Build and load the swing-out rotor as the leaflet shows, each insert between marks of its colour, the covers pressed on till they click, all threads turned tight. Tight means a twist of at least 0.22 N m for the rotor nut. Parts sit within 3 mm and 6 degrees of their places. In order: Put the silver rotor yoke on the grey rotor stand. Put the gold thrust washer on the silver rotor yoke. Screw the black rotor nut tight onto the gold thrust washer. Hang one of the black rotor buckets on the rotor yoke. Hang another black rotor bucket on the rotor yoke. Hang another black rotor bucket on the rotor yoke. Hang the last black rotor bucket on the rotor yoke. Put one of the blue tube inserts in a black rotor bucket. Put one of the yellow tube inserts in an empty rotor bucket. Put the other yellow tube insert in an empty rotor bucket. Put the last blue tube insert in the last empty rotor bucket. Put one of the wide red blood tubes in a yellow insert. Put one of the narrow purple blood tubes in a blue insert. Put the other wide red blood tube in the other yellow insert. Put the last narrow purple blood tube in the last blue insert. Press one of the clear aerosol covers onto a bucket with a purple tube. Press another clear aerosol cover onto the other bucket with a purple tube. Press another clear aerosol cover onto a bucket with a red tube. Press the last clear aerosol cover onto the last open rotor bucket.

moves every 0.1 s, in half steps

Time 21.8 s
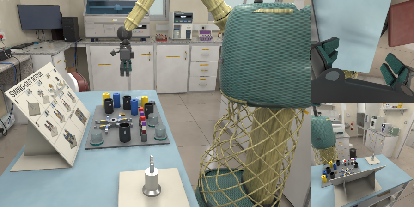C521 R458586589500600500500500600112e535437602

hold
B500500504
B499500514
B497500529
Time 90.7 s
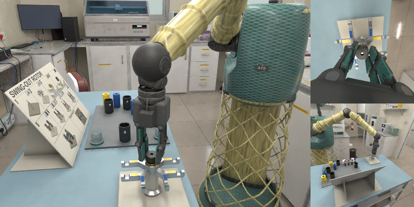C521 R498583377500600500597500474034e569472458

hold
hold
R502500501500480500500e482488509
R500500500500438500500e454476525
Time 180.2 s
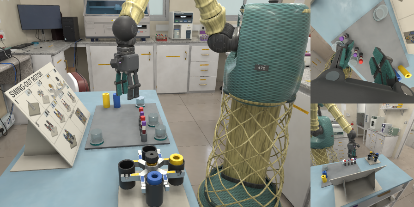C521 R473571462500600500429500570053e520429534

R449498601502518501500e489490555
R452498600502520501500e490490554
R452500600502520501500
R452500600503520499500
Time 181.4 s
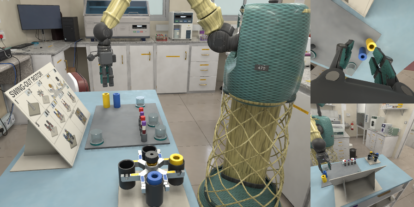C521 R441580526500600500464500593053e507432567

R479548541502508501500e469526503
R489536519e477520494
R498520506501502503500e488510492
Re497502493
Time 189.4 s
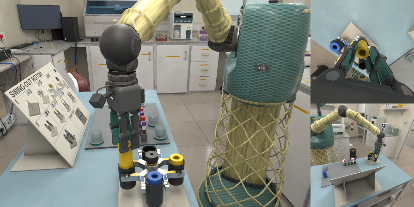C521 R482574376500600500446500584032e535468473

R502524501
R500528500
R500530500
R500530500
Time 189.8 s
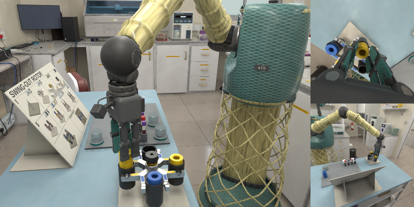C521 R482579376500600500446500584032e535471471

R500528500
R500522500
R502520501
R502516501
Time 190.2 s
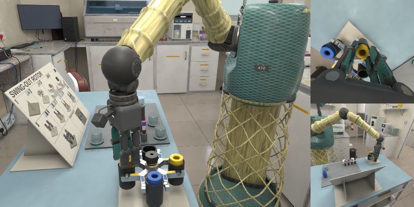C521 R482584376500600500446500584032e534474470

R500512500
hold
R500502500
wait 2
R500502500500500500511
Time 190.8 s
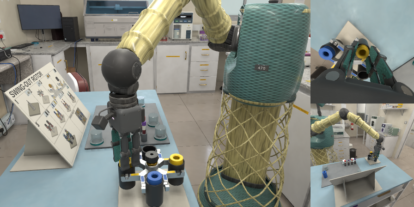C521 R482586376500600500446500584032e534474470

hold
hold
hold
R502490501
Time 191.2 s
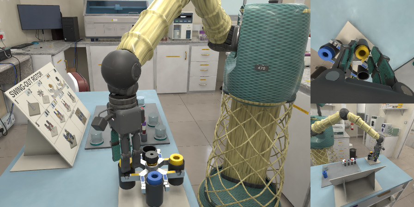C521 R482586376500600500446500584043e534475470

R502474501
R498454513
R494440534
R487438562500500500510
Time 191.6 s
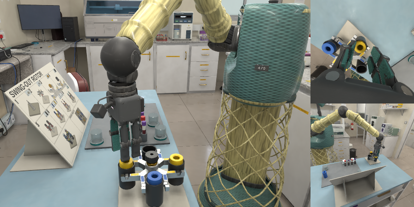C521 R481578379500600500446500584043e534468473

R484452588
R483472604
R481486608
R479494609e480444569
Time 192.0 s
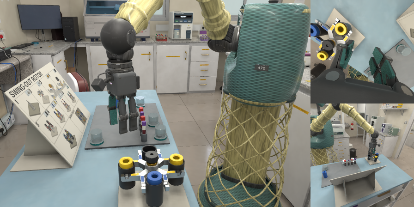C521 R477571400500600499446501584053e533452487

R479498609
R479498609
R478498611
R481498610
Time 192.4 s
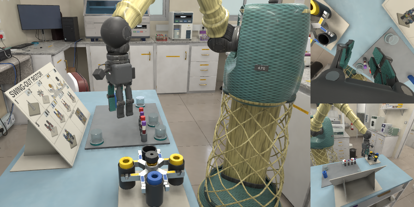C521 R472571424500600499446501584053e528441502

R481500610
R479500609
R479498609
R479498609
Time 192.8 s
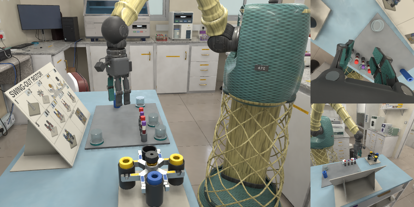C521 R468571447500600499446501584053e525434517

R481498610
R479498609
R479498609
R479500609502500501500
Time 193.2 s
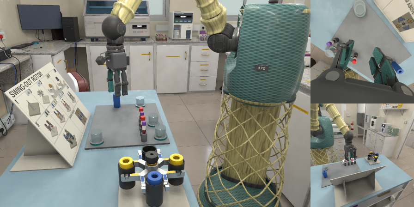C521 R463571471500600499446501584053e522428532

R479500609e488482571
R479502609
R479504609
R481510608
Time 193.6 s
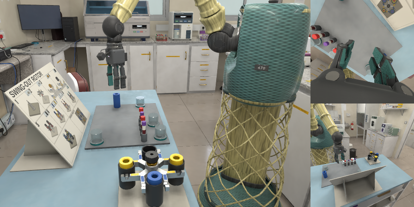C521 R458571495500600499446501584053e519425548

R481516608
R481524608
R478530604
R482540594
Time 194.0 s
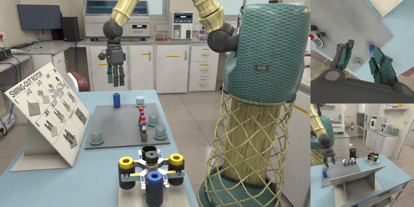C521 R454577518500600499446501584053e516426561

R486550582
R490552558
R495544533
R498528513
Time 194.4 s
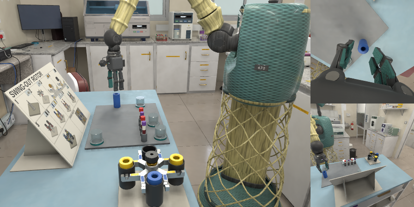C521 R451587531500600499446501584053e509430566

hold
R500500500
hold
hold
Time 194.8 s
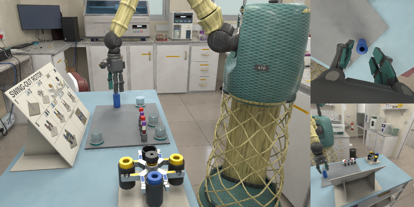C521 R451589532500600500446500584053e508431566

R501508498
R502518501e487510501
R502522501
R502522501
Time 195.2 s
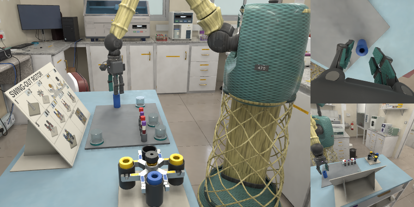C521 R451591532500600500446500584053e506433565

R500518500
R501514498
hold
hold
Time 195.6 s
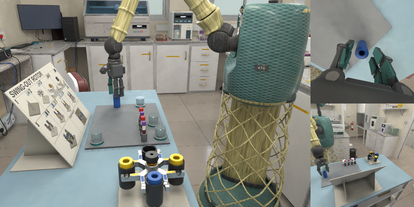C521 R451595532500600500446500584053e504435564

R502498501500500500460
R502500501500500500460
R501500498500500500460
R501498498500500500461
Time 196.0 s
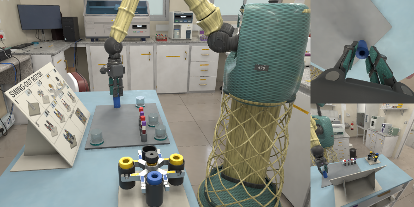C521 R451595532500600500446500584031e504435564

hold
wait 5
R503498499
hold
hold
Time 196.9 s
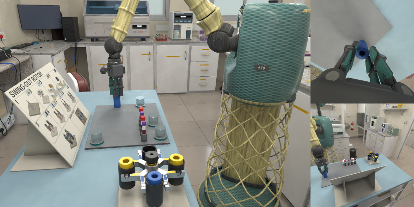C521 R451595532500600500446500584031e504435564

hold
R501482498
R502464494
R508440481500498500500
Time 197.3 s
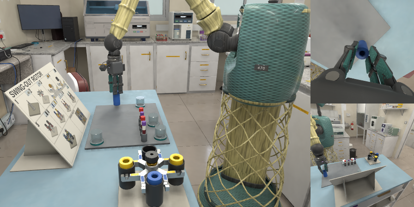C521 R451590531500600500446500584031e506433565

R515426467
R521420444500496500500
R523426426500492500500
R527438414500492500500
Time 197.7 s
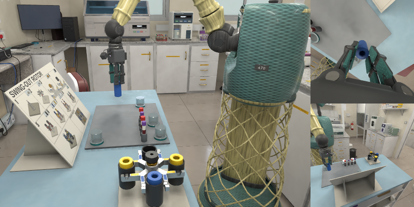C521 R456574518499600500443500582031e517425563

R529450406500492500500e532484471
R532460403500492500500e523490465
R533468401498490499500e519494457
R533478397498490499500e515498450
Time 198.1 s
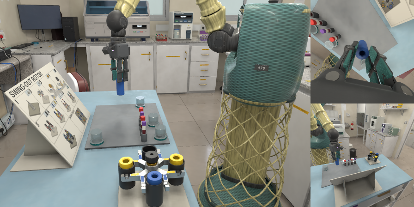C521 R463566497499600500437499578031e524421554

R536488394498490499500e510506446
R533494394498490499500e508508442
R534498395498490499500e507512440
R534500395500492500500e507514440
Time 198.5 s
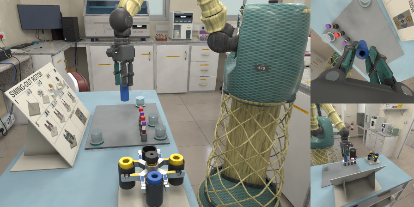C521 R470565474500600501432500573031e526423541

R534500395500492500500e507516440
R534498395497490501500
R534500395497490501500
R534500395498490499500
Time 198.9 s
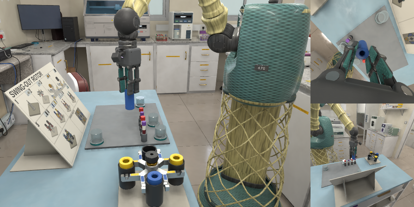C521 R478565452500600501427499568031e529427527

R534500393498490499500
R534500395500490500500
R534500395499490502500
R534502395497490501500
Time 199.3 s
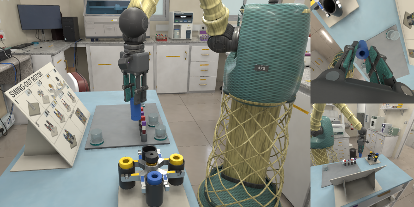C521 R485565429499600501422499563031e532432512

R534502395497490501500
R533504397500492500500
R532506396500492500500
R533508401497490501500
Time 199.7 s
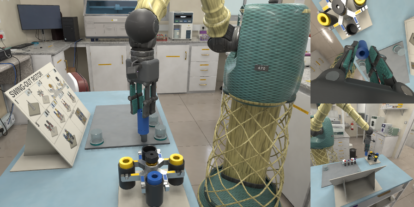C521 R492566406500600501418499557031e535441498

R529508414497492501500
R521508437497494501500
R512508460
R505504482
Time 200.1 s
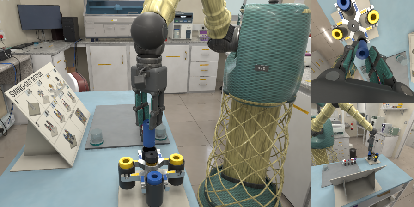C521 R496568394499600500416499554031e537447489

R501502496500500500500
R500498500
hold
R502500501
R502506501
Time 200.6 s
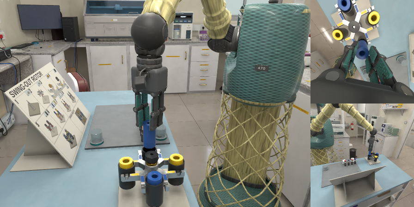C521 R497568394499600500416499554031e537448488

R500512500
R500516500
R500516500
R502518501
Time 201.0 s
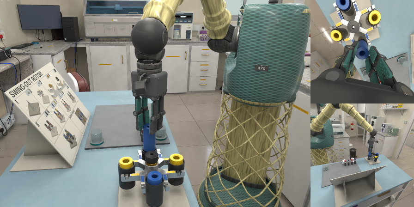C521 R496571394499600500416499554031e537449487

R502518501
R502520501
R500524500
R500528500
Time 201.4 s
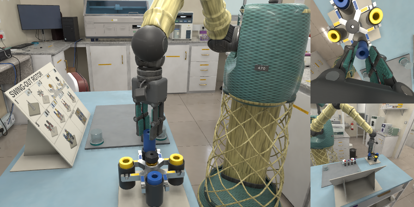C521 R497576394499600500416499554031e536451485

R502530501
R502530501
R502528501
R500522500
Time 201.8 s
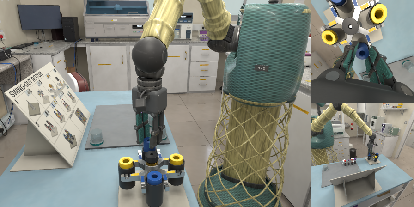C521 R497582394499600500416499554031e535454483

R500518500
R500514500
R502512501
hold
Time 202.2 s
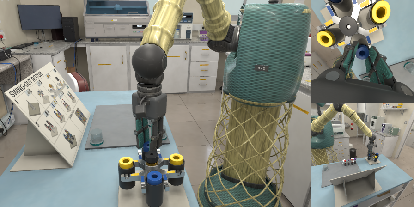C521 R496586394499600500416499554031e535456482

hold
hold
R500500500500500500512
hold
